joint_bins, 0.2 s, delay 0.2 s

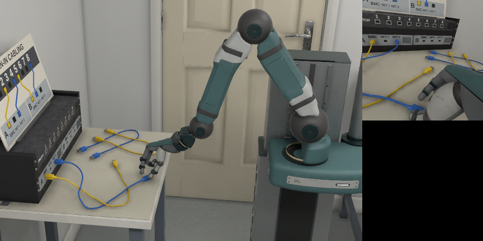R joints 92 26 137 -31 48, 75 -492 26, 44 -35 -83, -63 -78 0, 12, tips 15 28 124, 15 66 125, 6 44 74. Torso joints 595. Base. Camera 1553 -231 949, -89 -9 -44, -11 99 1

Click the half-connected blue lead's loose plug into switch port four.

128 129 128 128 128 32 128 128 128 128 128 128 128 128 128 128 128 128 128
